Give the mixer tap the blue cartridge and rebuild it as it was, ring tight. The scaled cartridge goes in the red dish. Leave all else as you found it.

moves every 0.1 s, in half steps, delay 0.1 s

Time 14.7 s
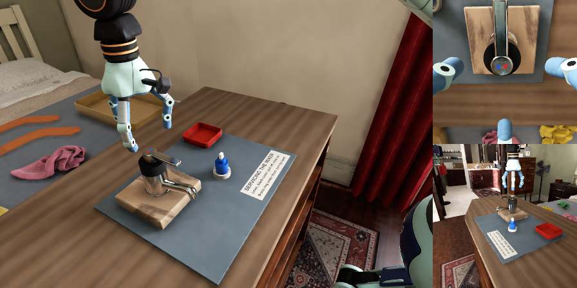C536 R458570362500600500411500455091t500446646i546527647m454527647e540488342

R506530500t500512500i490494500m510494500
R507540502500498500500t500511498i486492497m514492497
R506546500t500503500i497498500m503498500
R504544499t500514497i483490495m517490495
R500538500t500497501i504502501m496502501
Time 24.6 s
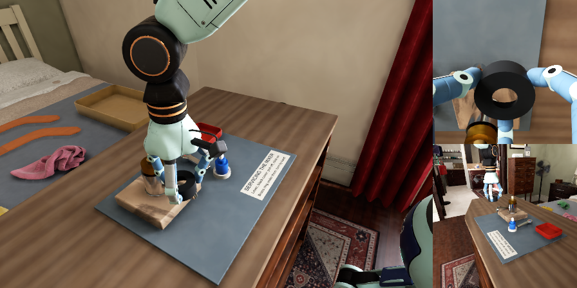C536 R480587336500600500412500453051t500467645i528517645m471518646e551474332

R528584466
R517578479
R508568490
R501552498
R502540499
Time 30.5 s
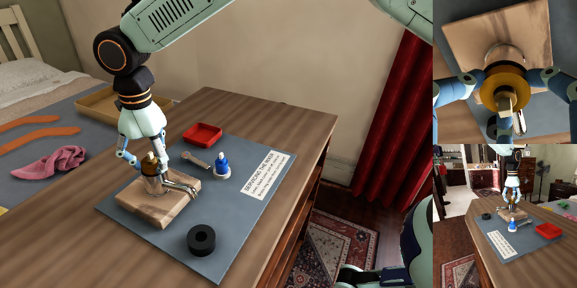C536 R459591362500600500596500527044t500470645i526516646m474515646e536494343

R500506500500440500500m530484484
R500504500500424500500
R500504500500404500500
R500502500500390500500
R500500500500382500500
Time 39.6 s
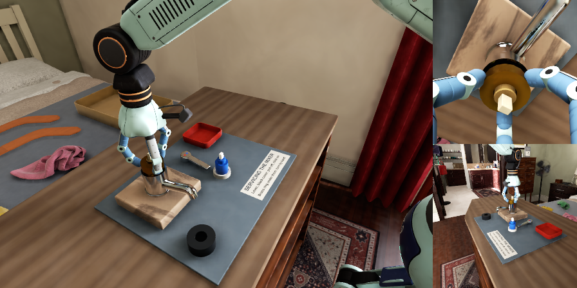C536 R459591362500600500471500404044t500470645i526516646m474514645e537493343

R501496498499384498500i467481480m534485480
R502496499500384500500
R502496499500382500500
R502494499500386500500
R502494500500404500500
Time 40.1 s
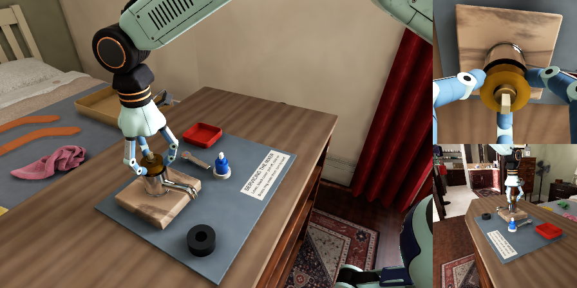C536 R459590362500600500571500430044t500470645i526516646m474515645e537493343

R502496500500432500500
R502496500500464500500
hold
R500496500500498500500
Ri466482480
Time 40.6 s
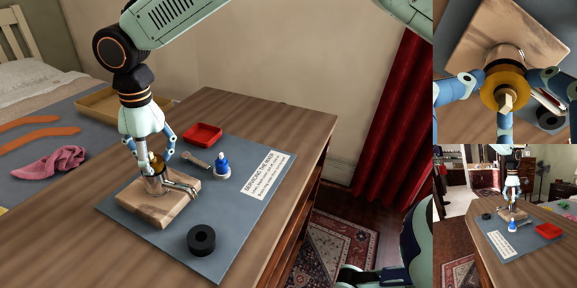C536 R459590362500600500590500457044t500470645i526516646m474515645e537493343

Rt500519493i473486487m527488487
Rt500507498i490495497m510496497
R502496499500502500500t500499500i501500500m499500500
R502496499500508500500t500497500i502501500m497501500
R500498500500516500500t500496500i503502500m496502500
R500500500500534500500
R500500500500556500500
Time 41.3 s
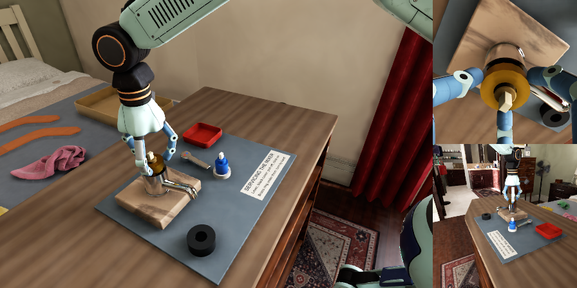C536 R459590362500600500583500444053t500465646i530518646m470517646e537493343

R500500500500584500500t500498500i502501500m498502500
R500502500500606500500t500498500i502501500m498502500
R500502500500614500500t500497501i502501500
R500502500500616500500m498501500
R500502500500618500500i501500500
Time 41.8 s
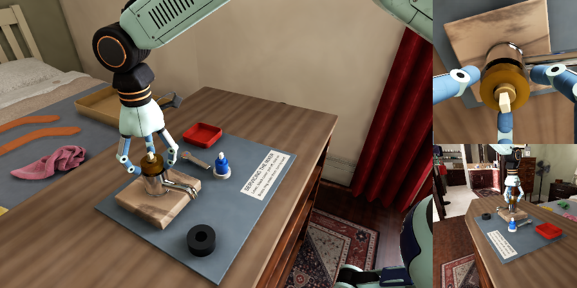C536 R459590362500600500502500400059t500462646i532519646m468519646e537493343

R500502500500618500500
R500500500500618500500
R500500500500618500500
R500500500500616500500
R500500500500616500500
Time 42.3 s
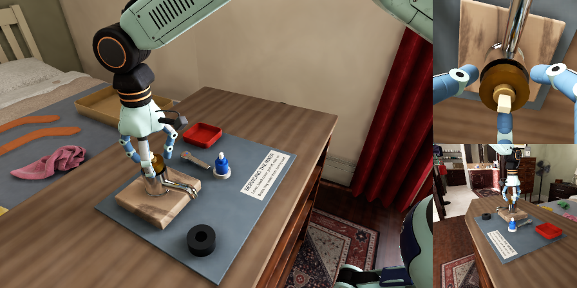C536 R459590362500600500411500454060t500462647i533519646m467519646e537493343

R500500500500618500500
R500500500500618500500
R500500500500620500500
R500500500500616500500
R500500500500616500500
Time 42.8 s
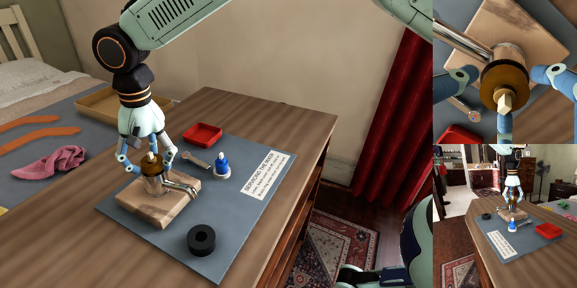C536 R459590362500600500414500550060t500462647i533519646m467519646e536493343

R500500500501618502500
R500500500501616502500
R500500500500618500500
R500500500500618500500
R500500500500618500500
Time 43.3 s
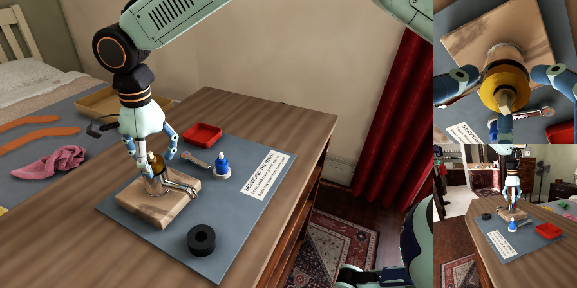C536 R459590362500600500518500598060t500462647i533519646m467519646e536493343

R500500500500616500500
R500500500500618500500
R500500500500618500500
R500500500500614500500
R500500500500594500500
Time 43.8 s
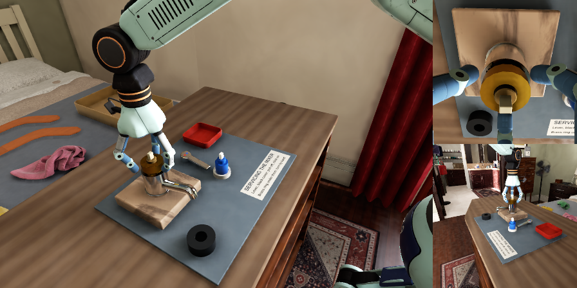C536 R459590362500600500596500528060t500462647i533519646m467519646e536493343

R500500500502566499500
R500500500502536499500
R500500500500512500500
hold
hold
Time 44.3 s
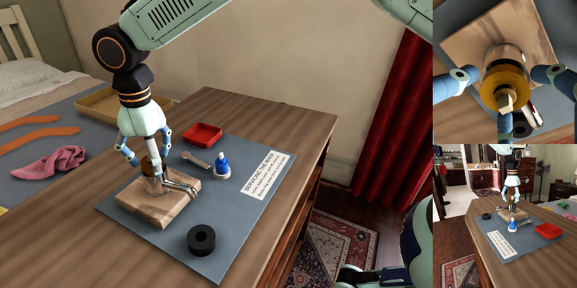C536 R459590362500600500600500497060t500462647i533519646m467519646e536493343

Rt500505500i496498500m504498500
R500500500500498500500
R500500500500492500500t500505500i496498500
R500500500500484500500t500505500i496498500m503498500
R500500500500466500500i496498500m503498500
R500500500500444500500t500501500m503498501
